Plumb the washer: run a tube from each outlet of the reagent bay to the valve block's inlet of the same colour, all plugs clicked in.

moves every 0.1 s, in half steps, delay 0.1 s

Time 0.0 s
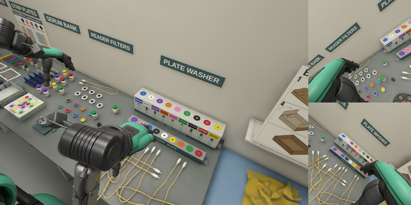C545 R489601307500600500546500589096t515488623i521606624m504606625r487607622l472604602e463622241 L415603386500600499455499411096t515512623i521394624m504394625r487393622l472396602e324582379

hold
R499494499 L499494499
R499484499e500488500 L497484497e509504506
R497472497501500499500e500474497 L499468496501500499500e513500507
R497458497e497462494 L499456496e513488501
R497450497e497452497 L499450496e513482496
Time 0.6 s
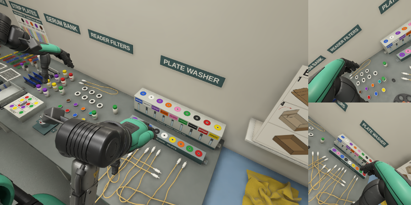C545 R489596307500600501546499589096t515488623i521606624m504606625r487607622l472604602e463619241 L414598386500600500455500411096t515512623i521394624m504394625r487393622l472396602e325582380

R499450499e499450499 L499450499e513480493
R500458500e499456496 L500458500e508478494
R501466501e496462493 L500466500e506476494
R500464500e496460493 L500464500e504474493
R500466500e496462493 L500464500e503476494
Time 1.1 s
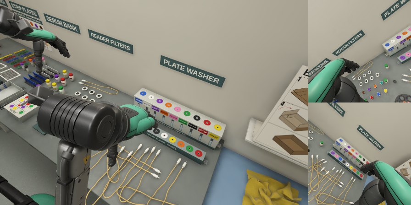C545 R489585306500600501546499589096t515488623i521606624m504606625r487607622l472604602e462607240 L414586386500600500455500411096t515512623i521394624m504394625r487393622l472396602e328576378

R499466501e496462493 L500466500e503476494
R499466501501500501500e496462493 L500466500e503476494
R499464501e496460493 L500464500e504474493
R500464500e496460493 L501466501e503474494
R500462500e497458494 L500464500e504474493
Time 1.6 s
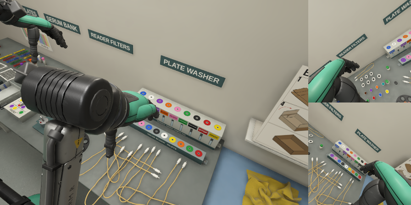C545 R489575306500600501546499589096t515488623i521606624m504606625r487607622l472604602e461596238 L414577386500600500455500411096t515512623i521394624m504394625r487393622l472396602e329569376

R500464500e497458494 L500464500e506476494
R500466503e497458494 L500466500e506476494
R500464503e497456494 L501464501e506474494
R500462503e497454494 L500462503e507474493
R500460503500498500500e497452494 L500460503e508476494
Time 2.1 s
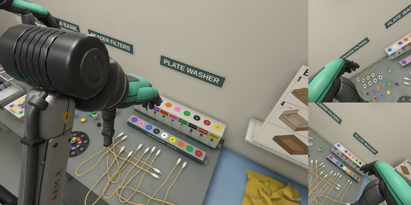C545 R489564307500600501546499589096t515488623i521606624m504606625r487607622l472604602e460583236 L414566386500600500455500411096t515512623i521394624m504394625r487393622l472396602e331561374

R501466501e496456493 L500466503e510480496
R500476500e497466492 L501478501e508488497
R501490501 L500490500499500501500e510502499
Le510510499
L501500501
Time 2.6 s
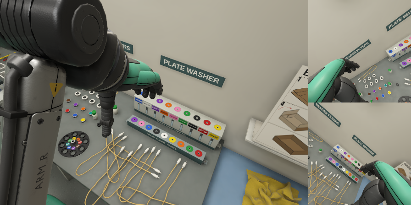C545 R489559307500600501546499589096t515488623i521606624m504606625r487607622l472604602e459576235 L414561386500600499455499411096t515512623i521394624m504394625r487393622l472396602e333559374

R499498501
hold
hold
Lm500503500
Li498500500m500520498r500513502l500503502
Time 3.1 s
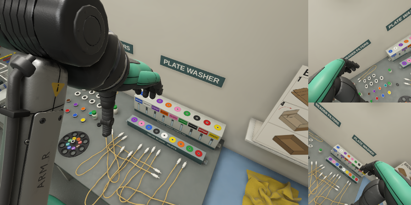C545 R489559307500600501546499589096t515488623i521606624m504606625r487607622l472604602e459576235 L415561387500600499455499411096t515512623i521394624m504394625r487393622l472396602e334559373

Li496500500m500547483r500540494l502524507
Li495500500m502555459r502561468l506556494
Lm502539454r503550450l507561465
Li498500500m502515468r502524457l504537454
Lr501505479l501509465
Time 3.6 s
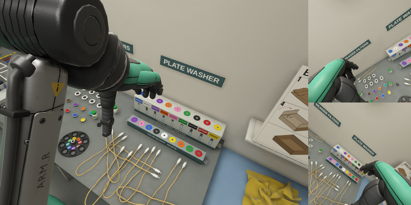C545 R489559307500600501546499589096t515488623i521606624m504606625r487607622l472604602e459576235 L415561386500600499455499411071t515512623i516396624m506456578r490460576l479463575e334559373

Lm500500496l500499488
Lr500500495l501499495
L499502501500502500500r500499495
L499508507501508499500r500500498
L500520517503516500500r500500498
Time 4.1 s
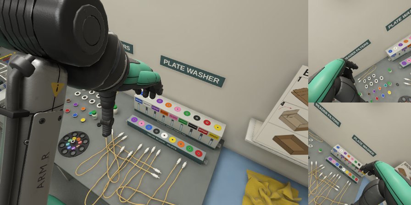C545 R489559307500600501546499589096t515488623i521606624m504606625r487607622l472604602e459576235 L415562387500600499454499411072t515512623i515394624m506456574r490460567l479461560e334559374

L502534527506524500500r500500499
R500498500497500500500 L500550537510534501500e477554528
L496564544513542501500e468574533
R499498501500500500500 L493576547516548501500e459586533
L487582547523552500500e444588531
